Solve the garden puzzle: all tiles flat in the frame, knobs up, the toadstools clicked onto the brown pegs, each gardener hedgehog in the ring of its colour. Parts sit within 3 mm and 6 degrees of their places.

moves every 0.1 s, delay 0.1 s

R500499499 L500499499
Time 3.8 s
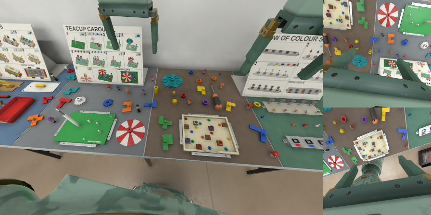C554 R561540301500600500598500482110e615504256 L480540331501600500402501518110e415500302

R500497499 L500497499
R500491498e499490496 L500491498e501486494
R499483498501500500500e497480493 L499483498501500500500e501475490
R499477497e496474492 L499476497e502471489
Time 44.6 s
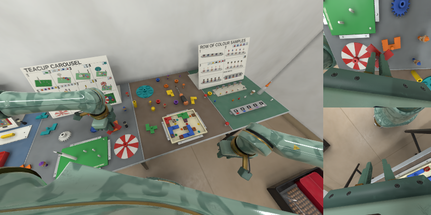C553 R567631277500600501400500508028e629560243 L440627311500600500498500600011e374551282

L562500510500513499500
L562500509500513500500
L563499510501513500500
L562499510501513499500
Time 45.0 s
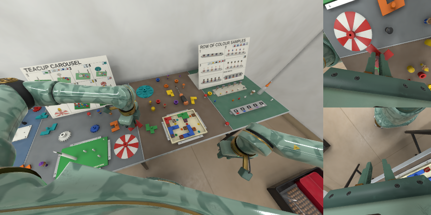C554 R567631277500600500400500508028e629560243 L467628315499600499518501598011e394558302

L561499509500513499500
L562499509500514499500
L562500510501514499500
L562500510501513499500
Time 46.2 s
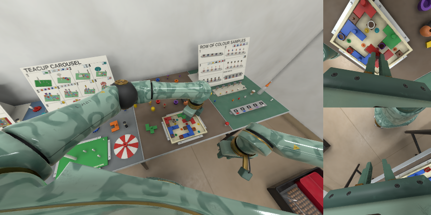C554 R567631277500600500400500508028e629560243 L538633326500600500566500575011e469566308

L499507501
L499502500500500499500
hold
hold
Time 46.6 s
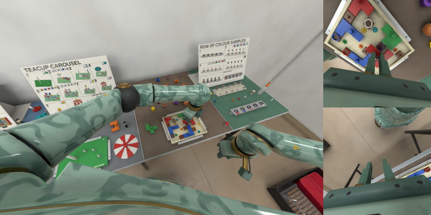C554 R567631277500600500400500508028e629560243 L538635326500600500566500575011e469567307

L499500499
L498500497500499500500
L498501497
L499503498
L500505499
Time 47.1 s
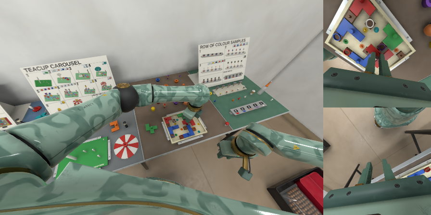C554 R567631277500600500400500508028e629560243 L538635326501600500566500575011e468568308

L500505500
L500505500
L500505500
L500505499
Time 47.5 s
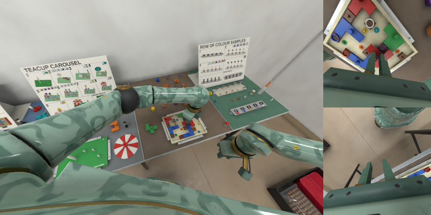C554 R567631277500600500400500508028e629560243 L538638326500600500566500575011e469569307

L500505499
L500505500
L500505500
L499505500
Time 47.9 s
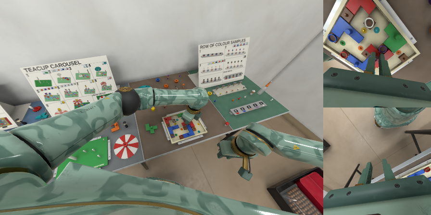C554 R567631277500600500400500508028e629560243 L538640325500600500566500575011e470570306

L499504500
L500502500
hold
hold
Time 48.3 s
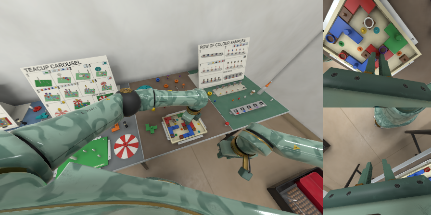C553 R567631277500600500400500508028e629560244 L538641326500600500566500575011e470571306

L500500500
hold
R500499500
hold
L500500500500500500510
L500500500500500500507
hold
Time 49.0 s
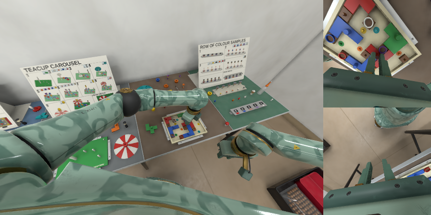C554 R567631277500600500400500508028e629560243 L538641326500600500566500575021e470571306

hold
L499497499
L498487499
R498500500 L493476500500499501510
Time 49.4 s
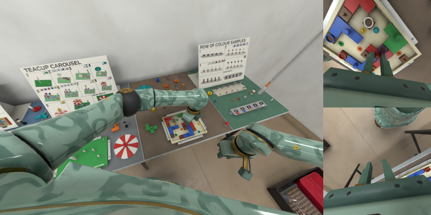C554 R567631277500600500400500508028e629560243 L538641325500600500566500575018e470571306

R489500505500499500500 L476474499
R478500511500497500500 L458479498499498500500
R465499517500496500500 L444488498499497500500
R455499522500495500500 L437495498499497500500
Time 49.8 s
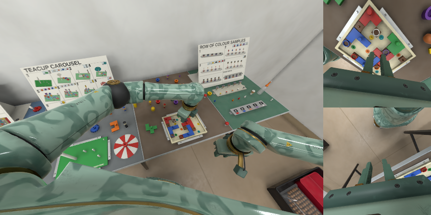C553 R562631279500600500400500506028e626562249 L528631325500600500564500577018e457566312

R449499525500494500500 L435499497499498501500
R446499527500494500500 L434500496499498501500
R446499527500494500500 L435501496499497501500
R445499527501493500500 L434501496499497501500
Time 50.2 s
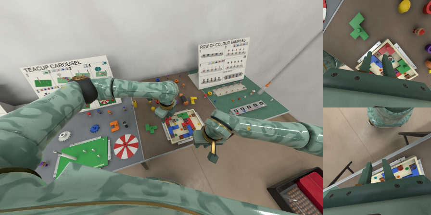C554 R541631290500600499400500498028e610568269 L501630324500600501561499579028e430565314

R445500527501493500500 L435500497499498501500
R445500527501494500500e446493532 L435500497499498501500
R445500527501494500500e444490528 L435500496499497500500
R447499527501494501500 L435500496499497500500
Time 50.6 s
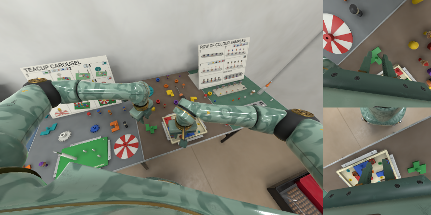C554 R514632303501600500401501487028e581567288 L470630323500600500558500582028e398561303

R448499526500494501500 L435500496499497501500
R450500525501494501500 L436500496
R456504522501495501500 L436499496500498501500
R465508518501496501500 L436499496500497500500
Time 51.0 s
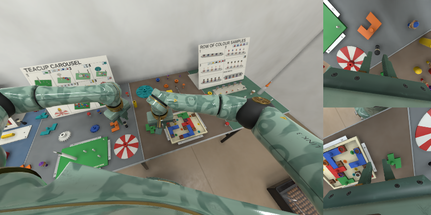C554 R494632313501600499402500479028e562566292 L445630322500600500555500583028e382557291

R479512512501497501500 L437500497499497500500
R492515506 L437500497499497500500
R499511503 L436499497500497501500
L437498497500498501500
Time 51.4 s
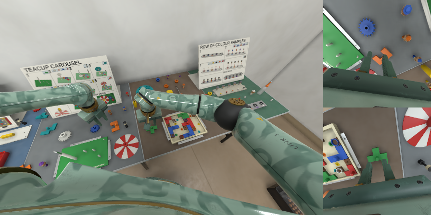C554 R484637318500600499403500475028e549567291 L417630321500600499552500586028e369549274

L437499496500498500500
L437499497500497500500
L436499497500497500500
L437499497500498500500
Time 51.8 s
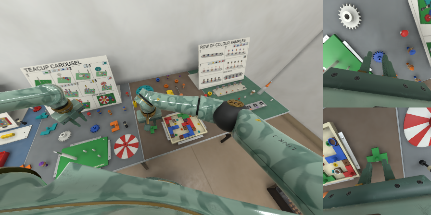C554 R484638318500600500403500475028e549568291 L386630320500600500548500588028e364540259

L437500496500498500500
L437499497500497501500
L438499497500497501500
L441500497
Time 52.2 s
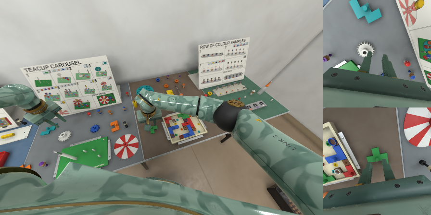C554 R484638318500600500403500475028e549568291 L358630319500600499544501590028e363539257

L449503497501498500500
L459508498
L475513499500499501500
L490516500
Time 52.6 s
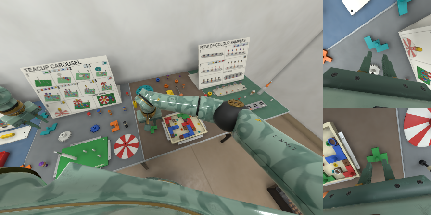C554 R484638318500600500403500475028e549568291 L339632318501600500542500591028e364541260

L497511500
hold
L501500500
L501500500
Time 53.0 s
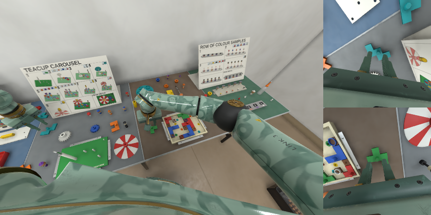C554 R484638318500600500403500475028e549568291 L335637318500600500542500591028e365544263

hold
hold
R500508499500499500500
R500516498
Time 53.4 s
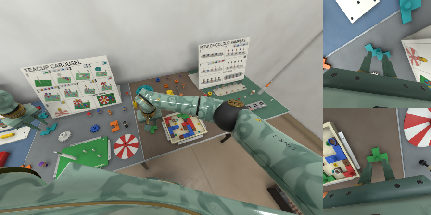C554 R484639318500600500403500475028e549569290 L336637318500600500542500591028e365544263

R500517499
R500512500501500500492
R500506500
R500502499
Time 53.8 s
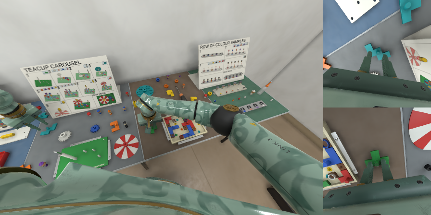C554 R484645318500600500403500474020e548571289 L336637318500600500542500591028e365544263

hold
R501500500500500500480
hold
hold
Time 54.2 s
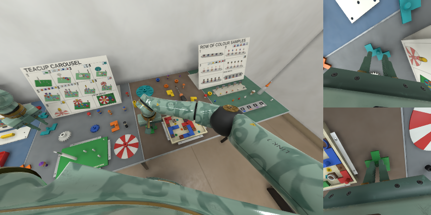C554 R484645318500600500403500474011e548572289 L336637318500600500542500591028e365544263

hold
R500498499
R500487499
R502475499500498500500
R509468497499486499500
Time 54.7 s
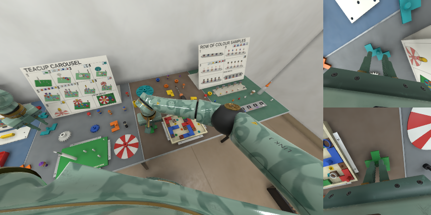C554 R484641318500600501403500474011e548570289 L336637318500600500542500591028e365544263

R516468494499472499500
R526476492499463500500e531481508
R533486490499458500500
R536494490499455499500
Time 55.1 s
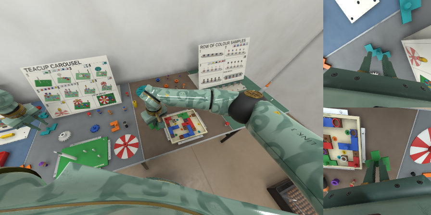C554 R494629315500600501429501429011e563560294 L336637318500600500542500591028e365544263

R537498489499455499500
R538501489498455499500
R538503489498455499500
R535508490499456500500
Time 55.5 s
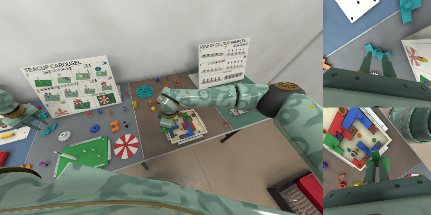C554 R510629310500600501490501401011e577553293 L336637318500600500542500591028e365544263

R530514491499459500500
R519518495499472499500
R508519498499485499500
R502512499500494500500
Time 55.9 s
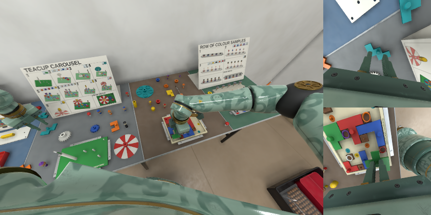C554 R519635308500600500531500405011e583552292 L335637318500600500542500591028e365544263

hold
hold
R500499500500500500500
hold
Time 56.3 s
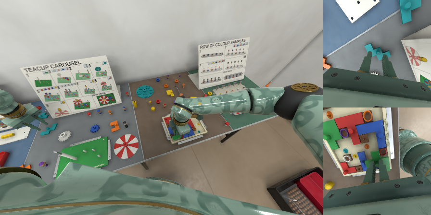C554 R519637308500600500534500406011e583553291 L336637318500600500542500591028e365544263

R499500500
R499502499
R499504499
R499505500
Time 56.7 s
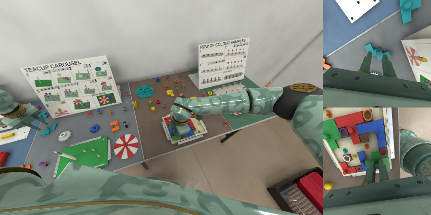C554 R519638308500600500535500406011e583553292 L336637318500600500542500591028e365544263

R499506500500501500500
R500505499
R500505499
R500505500
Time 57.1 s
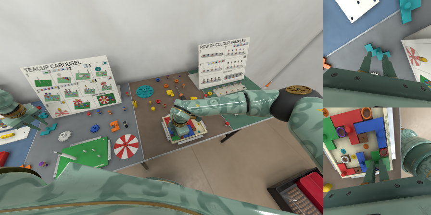C554 R518641308500600500534500406011e582555291 L336637318500600500542500591028e365544263

R500505500
R500505500
R500505500
R500503500
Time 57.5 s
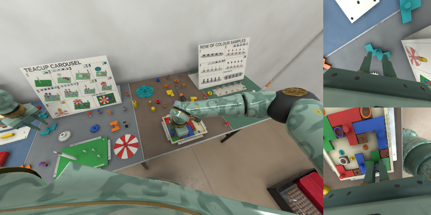C554 R518643308500600500534500406011e582557291 L336637318500600500542500591028e365544263

hold
hold
L501508501
L502516502
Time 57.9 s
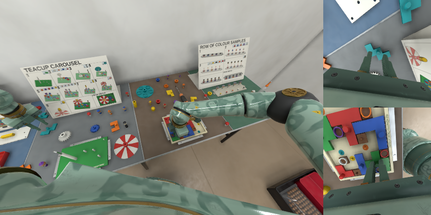C553 R518643308500600500534500406011e582557291 L336638318500600500542500591028e365545264

L502517502501500500500
L501512501501500500492
L500506500
hold
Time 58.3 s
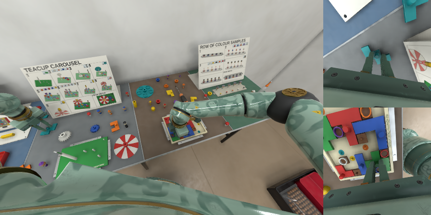C553 R518643308500600500534500406011e582557291 L336643319500600500542500591020e366548266

hold
R500502500500500500510 L500500500500500500480
R500502500500500500507
hold
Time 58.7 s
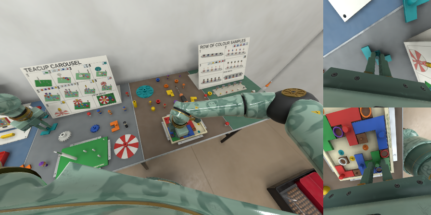C554 R518644308500600500534500406021e582557291 L336644319500600500542500591011e366548266

R501499499
R501497499 L500498499
R501487499e505495500 L500487499
R503476497500500500510 L502475500500499500500
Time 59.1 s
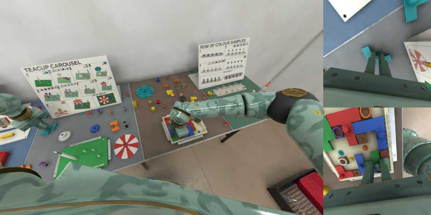C554 R518641308500600500534500406018e583556291 L336641318500600500542500591011e366547265

R514473486 L514466501500495500500
R526476475 L528465502500491500500
R537485466 L544475502499488500500
R542494461 L556489504499486500500
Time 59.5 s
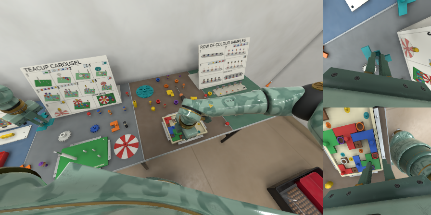C554 R526632300500600501534501406028e591550289 L345629319499600501533500594011e363540259

R542499461 L561497505500485500500
R540500462 L561500505500484499500
R535499466 L562500504500484499500
R529500472 L562500504500485500500
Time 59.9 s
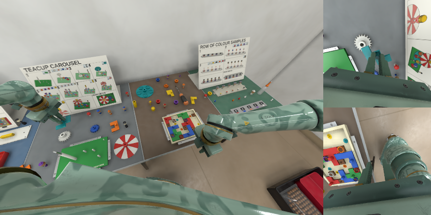C554 R544631284500600501534501406028e609547278 L371627321500600500510500599011e363538257

R523500478 L562501505500485500500
R516500485 L561501505500484500500
R509500492 L561500505500484500500e508514525
R503500497 L560500505500485499500e512514529
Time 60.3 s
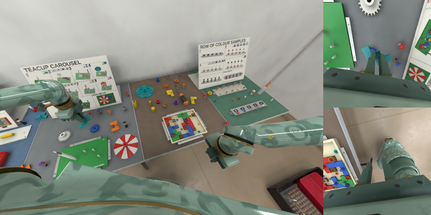C554 R553631276500600500534500406028e618546269 L398628323499600500487500599011e365543264

L561499506500485499500e515513533
L561501504500484500500e519516535
L561499505501484500500
L561500504500484500500
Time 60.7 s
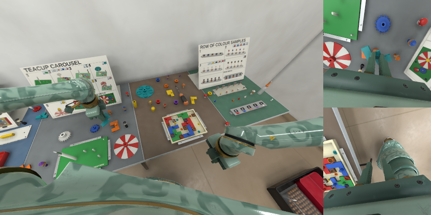C554 R553631276500600500534500406028e619546268 L424628325500600500464500593011e371549278

L561500505500485500500
L561500505501485500500
L561499505501484499500
L561499504500484499500
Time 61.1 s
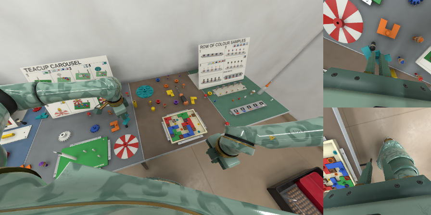C554 R553631276500600500534500406028e619546268 L455628328500600500441500581011e390558298

L561499504500485500500
L561500505501484500500
L561500505501484500500
L561499504501485499500
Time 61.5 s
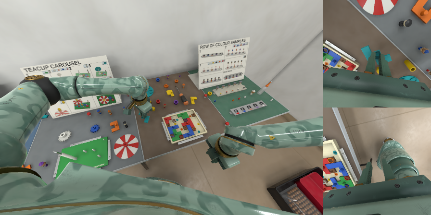C554 R553631276500600500534500406028e618546268 L478628329499600500425500567011e407560309

L561499504501485499500
L560499505501484499500
L559500505501485499500
L556502504501486499500
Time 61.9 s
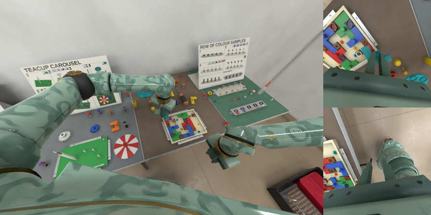C554 R553631276500600500534500406028e618546268 L508628331500600499411500545011e438561316

L547507503501487499500
L536513503501489499500
L520518502501493499500
L507518501
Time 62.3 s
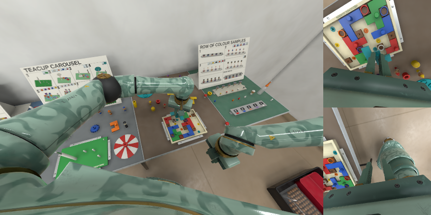C554 R553631276500600500534500406028e618546268 L524633332500600500405500531011e455564313

L500512501
hold
L499500500
hold
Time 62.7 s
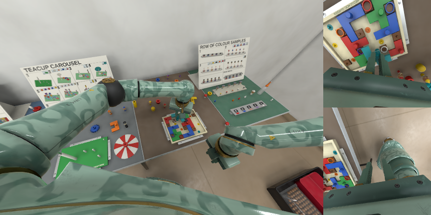C554 R553631276500600500534500406028e618546268 L524636333500600500405500530011e456566312

L500500499500499500500
L500502499
L499504500500499500500
L499505500500498500500
L499506500
